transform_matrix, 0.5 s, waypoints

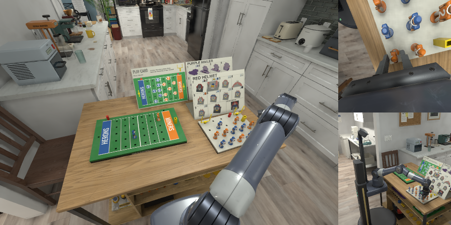R 401 -532 64, -1 17 -98, 100 7 0, 34. Base. Head -14 44. Camera 21 131 726, 70 -18 -69, -25 -97 0
matrix: -0.069 0.998 -0.009 0.401 0.982 0.069 0.174 -0.532 0.175 0.004 -0.985 0.064; gripper: 0.034
base: 0.000 0.000 0.000
head: -0.252 0.761

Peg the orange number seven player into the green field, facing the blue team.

matrix: -0.069 0.998 -0.010 0.401 0.984 0.070 0.165 -0.532 0.165 0.002 -0.986 0.058; gripper: 0.000
